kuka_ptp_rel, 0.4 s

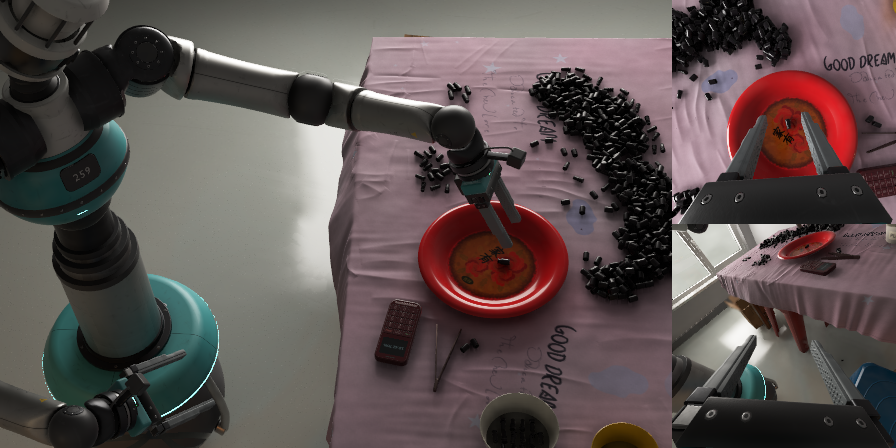R joints 34 36 -33 86 -75 79 -48, 407 -48 66, -9 87 -48, 92 -11 -38, 80. L joints 52 48 -17 55 -140 78 15, 542 524 90, 42 19 -89, 50 -86 5, 50. Torso joints 83. Camera 1311 -388 1510, -53 38 -76, 64 76 -6

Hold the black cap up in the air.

R: PTP_REL {A1 -0.02, A2 0.02, A3 0.00, A4 0.09, A5 -0.02, A6 -0.03, A7 0.05}
L: PTP_REL {A1 4.74, A2 -4.46, A3 -5.10, A4 -12.01, A5 -4.79, A6 -4.34, A7 4.58}
